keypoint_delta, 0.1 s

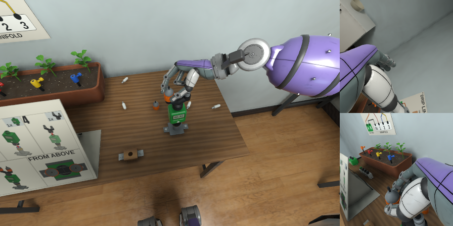R -1 331 274, -59 65 -48, -65 -5 75, 20, tips 19 27 124, 23 62 126, 5 62 124, -10 43 56. L -447 -106 102, -51 11 86, 83 -20 52, 96, tips 15 12 123, 21 -106 124, 4 -106 125, -13 -107 122. Base. Head -13 58. Camera 562, 0 85 53, 100 0 0

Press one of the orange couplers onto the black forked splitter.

R499500500493500510512502488t499534487i497483494m500485494r500500500 L500500501
